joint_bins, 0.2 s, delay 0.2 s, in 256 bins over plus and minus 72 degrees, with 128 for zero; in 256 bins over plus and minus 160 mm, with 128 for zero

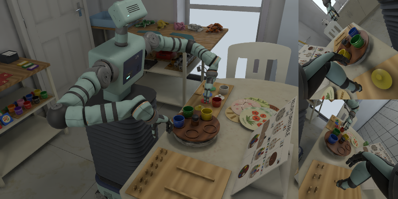R joints 26 90 -14 122 123 -66 -7, 420 -286 941, 0 0 -100, 51 86 0, 52, tips 13 7 105, 20 72 105, 5 72 105. L joints 50 64 -41 109 112 -73 -12, 469 176 863, 0 0 -100, -22 98 0, 68, tips 13 1 105, 20 -79 105, 6 -79 105. Torso joints 202. Base. Camera 819 -1021 1637, -44 72 -53, 87 48 -7

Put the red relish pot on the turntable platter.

128 128 128 128 128 128 128 164 128 128 128 128 128 128 128 128 128 124 129 131 117 134 125 114 216 128 128 128 128 128 128 128 128 128 128 128 128 128
